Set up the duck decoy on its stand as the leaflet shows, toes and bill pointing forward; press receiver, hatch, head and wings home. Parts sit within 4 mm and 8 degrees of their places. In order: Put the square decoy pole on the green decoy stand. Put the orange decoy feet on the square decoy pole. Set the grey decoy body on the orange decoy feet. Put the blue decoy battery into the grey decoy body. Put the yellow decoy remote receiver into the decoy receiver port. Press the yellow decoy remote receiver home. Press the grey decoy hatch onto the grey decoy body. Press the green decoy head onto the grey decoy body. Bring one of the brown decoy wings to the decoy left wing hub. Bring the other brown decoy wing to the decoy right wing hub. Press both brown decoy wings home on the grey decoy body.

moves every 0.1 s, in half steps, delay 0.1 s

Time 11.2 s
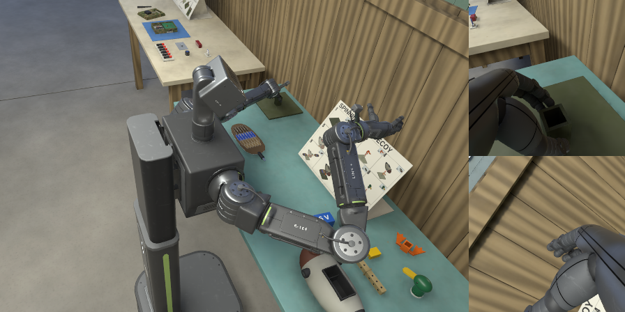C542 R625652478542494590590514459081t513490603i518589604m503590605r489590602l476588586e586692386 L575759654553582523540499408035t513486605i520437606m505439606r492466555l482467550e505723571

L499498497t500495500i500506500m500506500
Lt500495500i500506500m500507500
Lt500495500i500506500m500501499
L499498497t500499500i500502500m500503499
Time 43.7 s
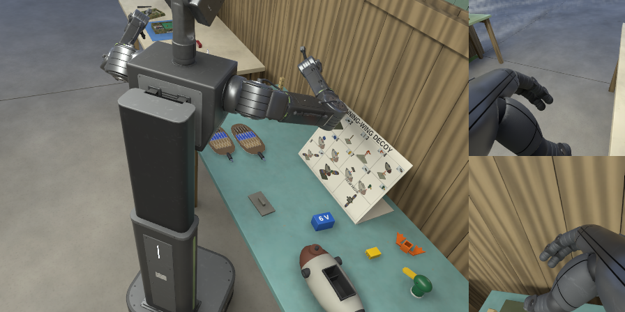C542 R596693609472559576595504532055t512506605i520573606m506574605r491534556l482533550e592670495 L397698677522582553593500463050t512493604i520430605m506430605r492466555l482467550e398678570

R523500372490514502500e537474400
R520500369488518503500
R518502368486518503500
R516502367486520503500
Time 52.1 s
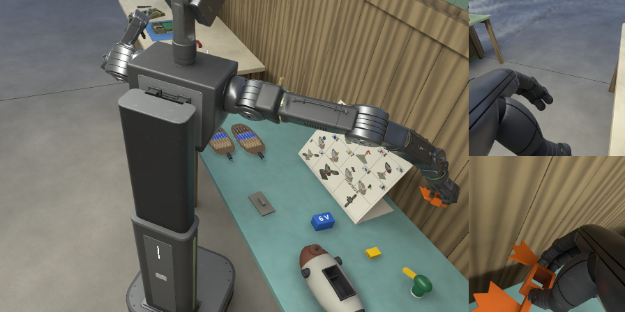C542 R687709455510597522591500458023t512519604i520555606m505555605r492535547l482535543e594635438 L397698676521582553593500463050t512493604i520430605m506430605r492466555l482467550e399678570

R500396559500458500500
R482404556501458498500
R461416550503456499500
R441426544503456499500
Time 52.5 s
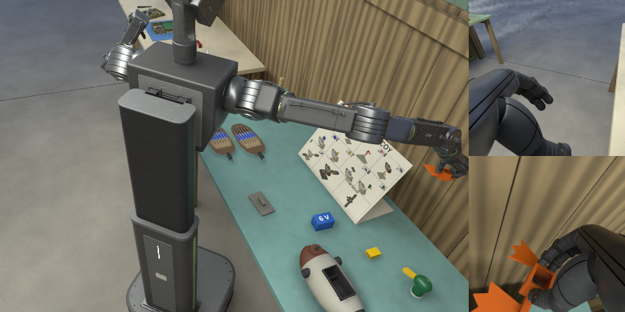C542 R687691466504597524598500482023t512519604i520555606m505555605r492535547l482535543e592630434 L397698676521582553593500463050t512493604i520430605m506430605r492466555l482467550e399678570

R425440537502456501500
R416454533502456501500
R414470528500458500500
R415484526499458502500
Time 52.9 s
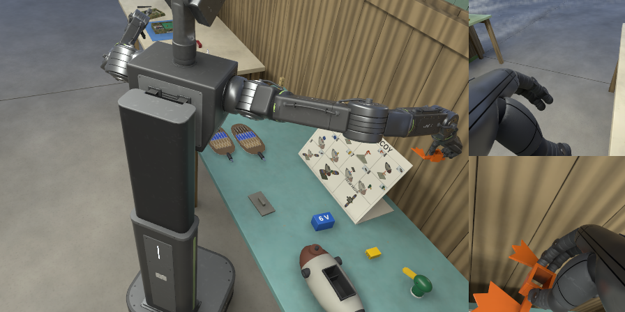C542 R674681473498597524600499510023t512519604i520555606m505555605r492535547l482535543e585623425 L397698676521582553593500463050t512493604i520430605m506430605r492466555l482467550e399678570

R424500524501462503500
R435512524501468503500
R451522522501478503500
R465526520501486503500
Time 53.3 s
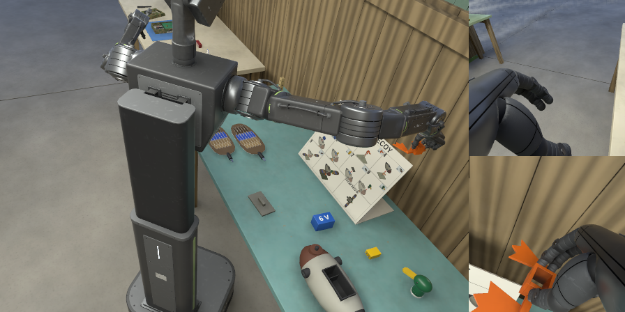C542 R661681478493597523595499531023t512519604i520555606m505555605r492535547l482535543e580623420 L397698676522582553593500463050t512493604i520430605m506430605r492466555l482467550e399678570

R481520514
hold
hold
hold
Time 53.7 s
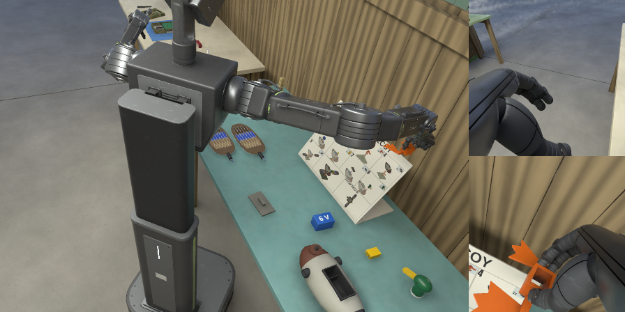C542 R658684480491597523594500535023t512519604i520555606m505555605r492535547l482535543e580623420 L397698676522582553593500463050t512493604i520430605m506430605r492466555l482467550e399678570

hold
B502502503
B510506511
B520512521
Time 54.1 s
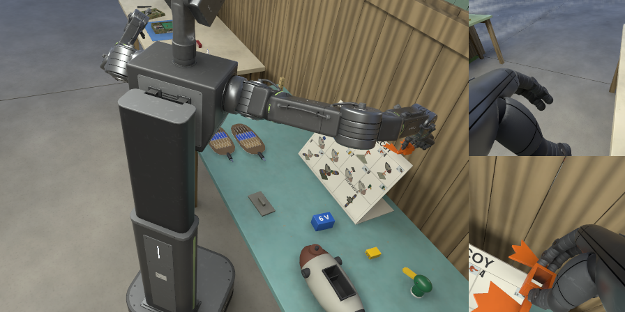C542 R658684484490597523593500537023t512519604i520555606m505555605r492535547l482535543e581624424 L394697676521582554593500464050t512493604i520430605m506430605r492466555l482467550e397678571

B529519532
B537526542
B544531549
B549534555
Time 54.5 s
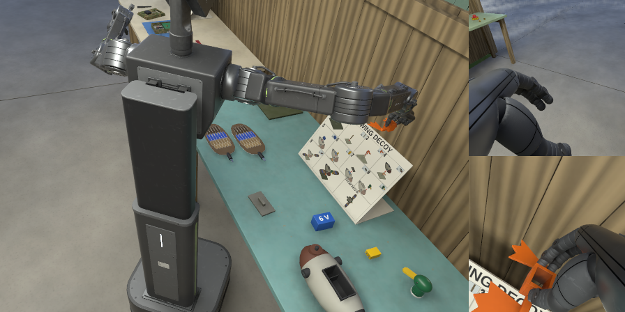C542 R650684526488597522588500548023t512519604i520555606m505555605r492535547l482535543e581623456 L365698685514582556597500475050t512493604i520430605m506430605r492466555l482467550e381678580

B551536558
B551537559
B550536557
B547533553
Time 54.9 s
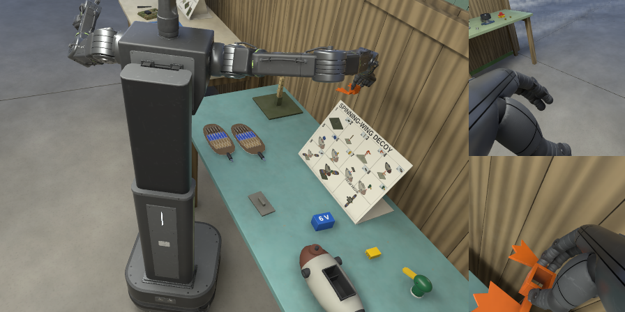C542 R629684584484597519578501563023t512519604i520555606m505555605r492535547l482535543e574623502 L321698690504582557600500493050t512493604i520430605m506430605r492466555l482467550e355678589

L498498495 B542529547
B535524540
B526518530
B516511519
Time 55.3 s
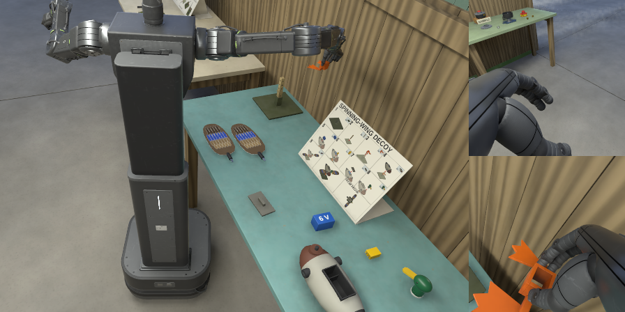C542 R609684622482597516570500572023t512519604i520555606m505555605r492535547l482535543e565623533 L289699689497582557600500505050t512493604i520430605m506430605r492466555l482467550e337678592

B507504508
hold
hold
hold
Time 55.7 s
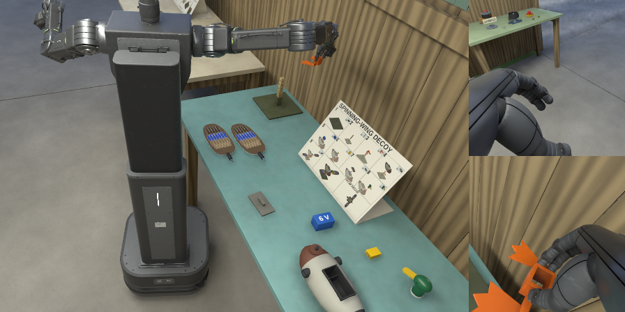C542 R607684624482597517569500573023t512519604i520555606m505555605r492535547l482535543e564623536 L287697687496582558600500507050t512493604i520430605m506430605r492466555l482467550e335678592

hold
hold
hold
hold
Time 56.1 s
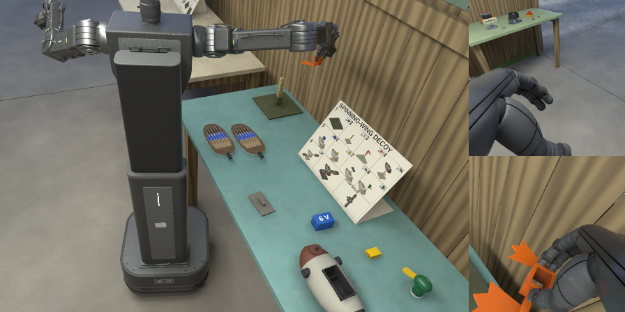C542 R607684625482597516569501573023t512519604i520555606m505555605r492535547l482535543e564623537 L287698688496582557600500507050t512493604i520430605m506430605r492466555l482467550e335678593

hold
hold
hold
hold
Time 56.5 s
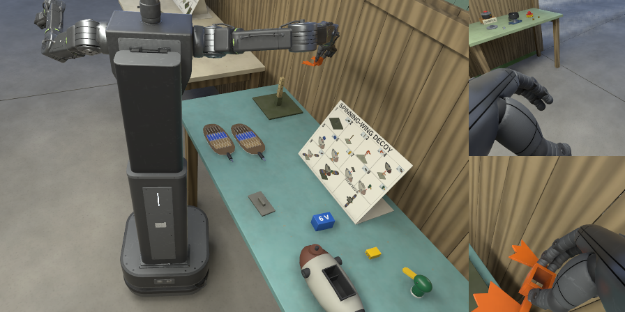C542 R607684625482597517569500573023t512519604i520555606m505555605r492535547l482535543e564623537 L287698687496582557600500507050t512493604i520430605m506430605r492466555l482467550e335678593

R492508518500494500500
R491520540500484500500
R497530568500470500500
R505536589500460500500
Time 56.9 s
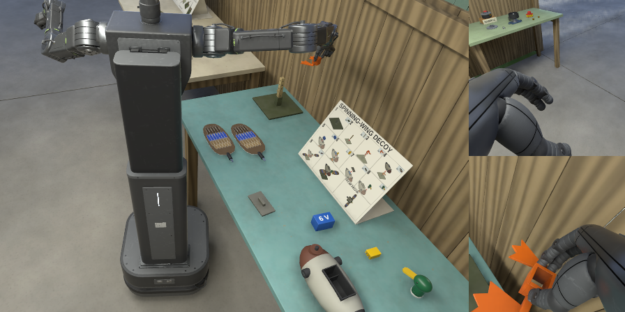C542 R606687631480597515562501579023t512519604i520555606m505555605r492535547l482535543e566628542 L287698687496582557600500507050t512493604i520430605m506430605r492466555l482467550e335678593

R508538608500450500500
R504540617501446498500
R486544614503440499500t501521494r500501500
R465548600503436499500
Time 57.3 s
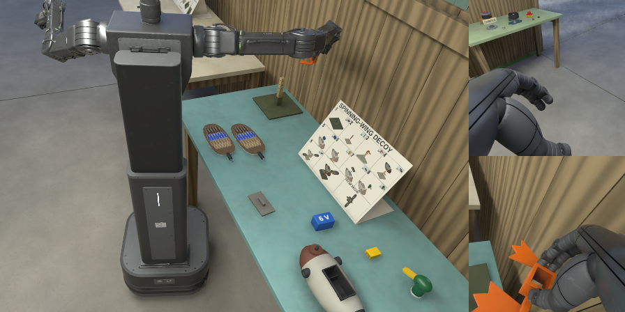C542 R607695651476597507533501595023t512520604i520555606m505555605r492535547l482535543e568642566 L287698688496582557600500507050t512493604i520430605m506430605r492466555l482467550e335678593

R433552569501434498500
R408554536501434498500
R394554502501438498500
R393552480503442499500
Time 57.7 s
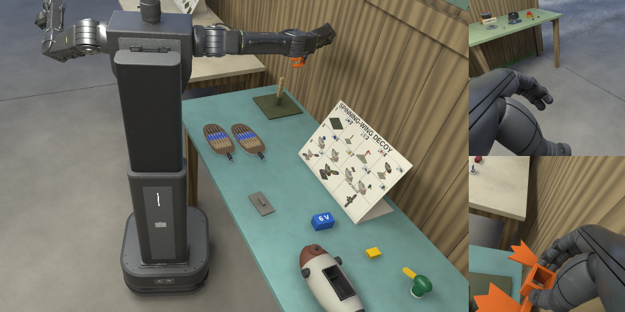C542 R590706660476597496487501599023t511519604i520554606m505555605r492536547l482535543e566649579 L287698688496582557600500507050t512493604i520430605m506430605r492466555l482467550e335678592

R406552470500448500500
R423550471500456500500
R448546480500470500500
R469538486500482500500
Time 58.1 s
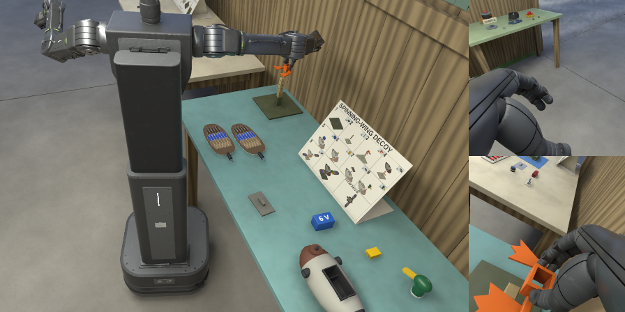C542 R578715656478597491464500593023t511519604i520554606m505555605r492536547l482535543e566650576 L287698687496582557600500507050t512493604i520430605m506430605r492466555l482467550e335678592

R484526491499490502500
R492514492
hold
Rt503521494m500489495
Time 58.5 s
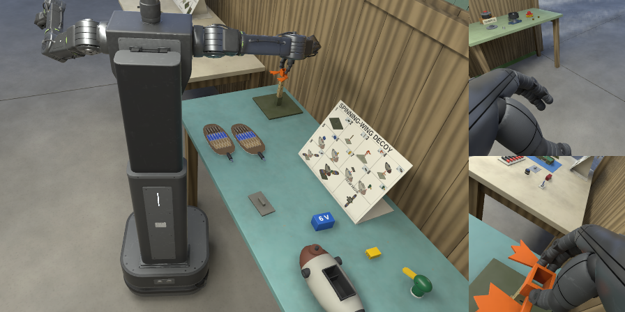C542 R576718655478597490460500592023t511519604i520554606m505555605r492536547l482535543e566651577 L287698688496582557600500507050t512493604i520430605m506430605r492466555l482467550e335678592

hold
hold
R496500498500502500500
R497502497501506503500
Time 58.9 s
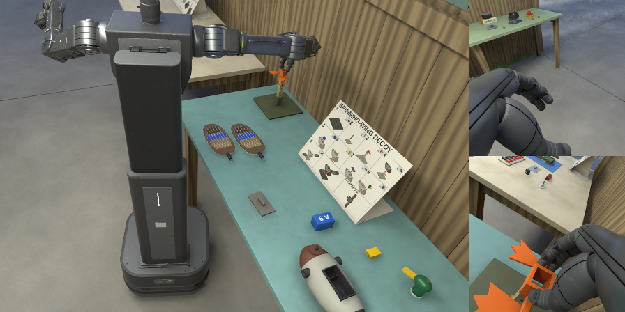C542 R576719655478597490460501592023t511519604i520554606m506555605r492536547l482535543e566651577 L287698688496582557600500507050t512493604i520430605m506430605r492466555l482467550e335678592

R498506495501508503500
R499510493
R498512495
R499512497
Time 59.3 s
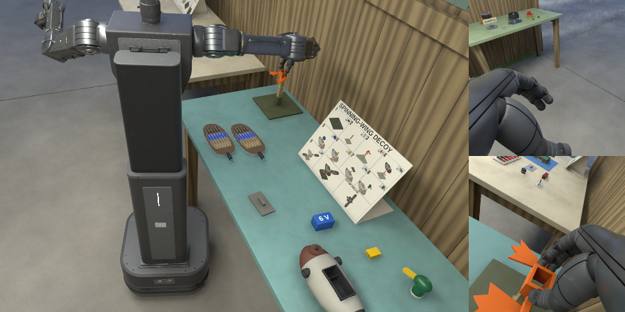C542 R576720654476597491464500593023t511519604i520554606m506555605r492536547l482535543e566651576 L287698687496582557600500507050t512493604i520430605m506430605r492466555l482467550e335678592

R498510499
R499510497
R499510497
R499512497
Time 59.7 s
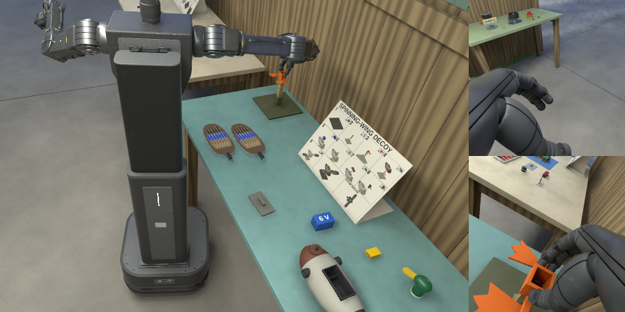C542 R576723655476597491464500593023t511519604i520554606m506555605r492536547l482535543e566652577 L287698688496582557600500507050t512493604i520430605m506430605r492466555l482467550e335678592

R499512497
R499510497
R499510497t504521494m499490496
R499510497
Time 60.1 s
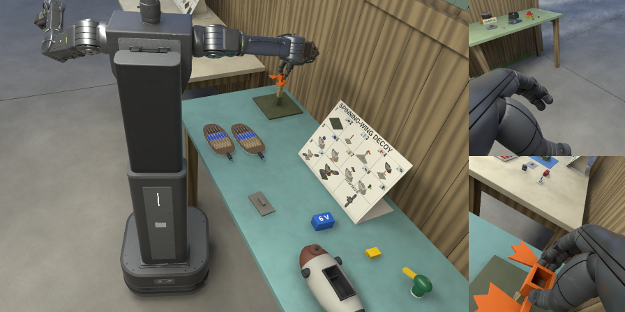C542 R576725655476597491464500593023t512519604i520554606m505555605r492536547l482535543e565654578 L287698688496582557600500507050t512493604i520430605m506430605r492466555l482467550e335678592

R499512497
R498512499
R498512499
R499510497
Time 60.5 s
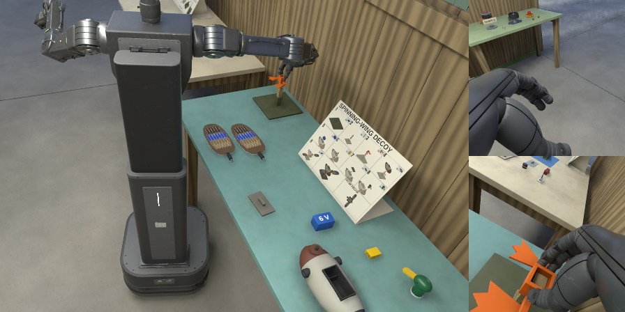C542 R576728655476597491464500593023t513519604i520554606m505554605r492536547l482535543e565655579 L287698688496582557600500507050t512493604i520430605m506430605r492466555l482467550e335678592

R499510497
R499510497
R497510497
R497510497
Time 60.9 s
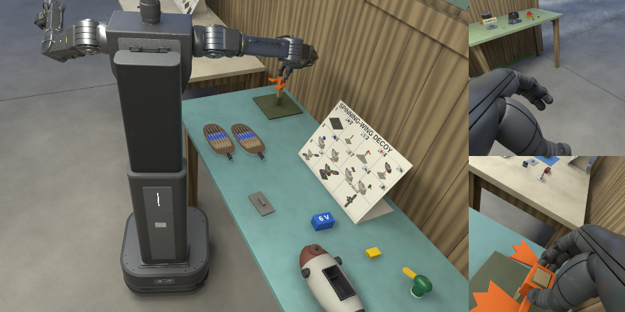C542 R576730655476597491464500593023t513519604i520554606m505554605r492536547l482535543e564656580 L287698688496582557600500507050t512493604i520430605m506430605r492466555l482467550e335678592

R499512497
R499512497t501521494
R499512497
R498510499
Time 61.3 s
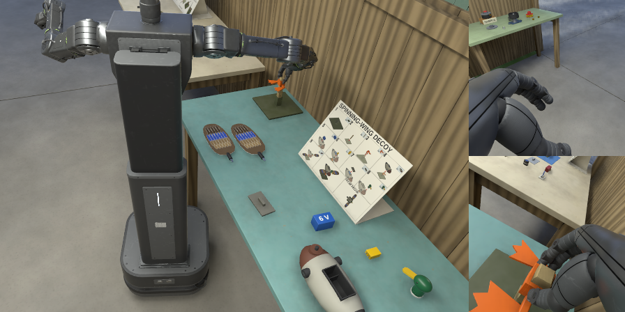C542 R576732655476597491464500593023t512519604i520554606m505554605r492536547l482535543e564658581 L287698688496582557600500507050t512493604i520430605m506430605r492466555l482467550e335678592

R498510499
R499510497
R499512497
R499512497
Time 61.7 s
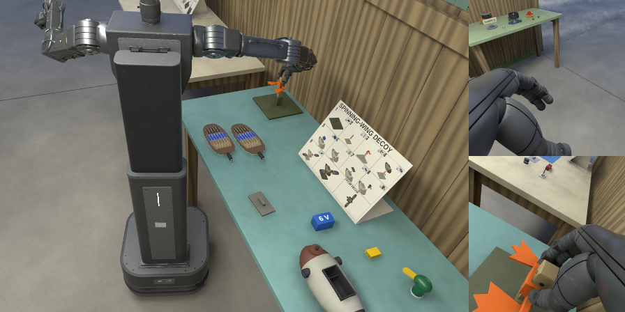C542 R576735655476597491463500593023t512519604i520554606m505554605r492536547l482535543e563659582 L287698688496582557600500507050t512493604i520430605m506430605r492466555l482467550e335678592

R499510497
R499510497
R498510499
R498510499
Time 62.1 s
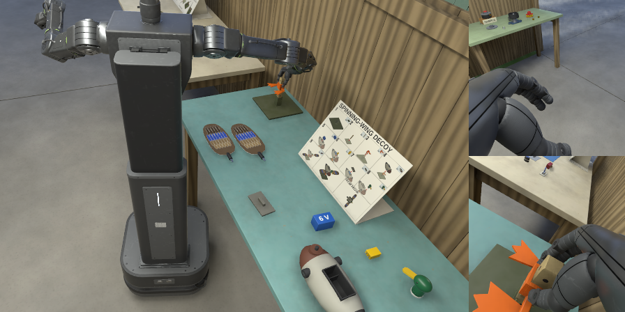C542 R576737655476597491463500593023t512519604i520554606m505554605r492536547l482535543e562661583 L287698688496582557600500507050t512493604i520430605m506430605r492466555l482467550e335678592

R499510497
R499510497
R499512497
R499512497
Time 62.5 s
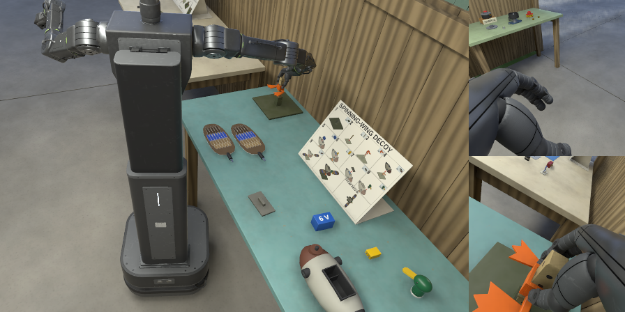C542 R576739655476597491464500593023t512519604i520554606m505554605r492536547l482535543e561663584 L287698688496582557600500507050t512493604i520430605m506430605r492466555l482467550e335678592

R499510497e493516501
hold
hold
hold
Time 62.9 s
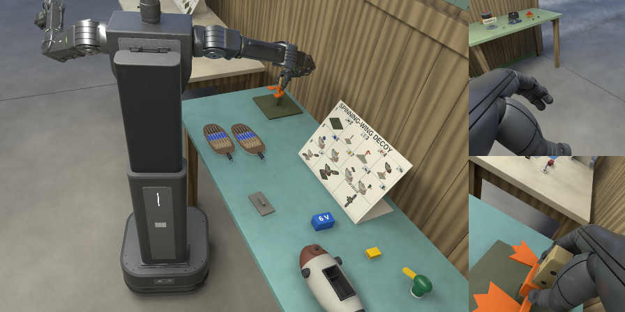C542 R576741655476597491464500593023t512519604i520554606m505554605r492536547l482535543e561664584 L287698688496582557600500507050t512493604i520430605m506430605r492466555l482467550e335678592

hold
Rt502516496i499491497m500493497 L512500488501504503500
R498500499t501505499i500497499m500497499 L527500477502512505500
Rt500499500i500501500m500501500 L541500466503522508500
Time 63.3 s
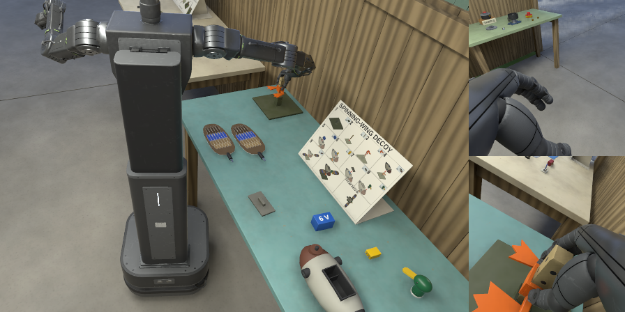C542 R576741655476597491464500593024t512518604i520554606m505555605r492536547l482535543e561665584 L289698686496581558600502504050t512493604i520430605m506430605r492466555l482467550e334680589

R497500497t500499500i500502500 L551500459503532512500
Rt500499500i500502500m500502500 L560502452504540515500
R499496497t500498500i500503500m500503500 L571502446504548517500
R504476500t500495500i500507500m500507500r500499501l500500501 L577502442505552519500
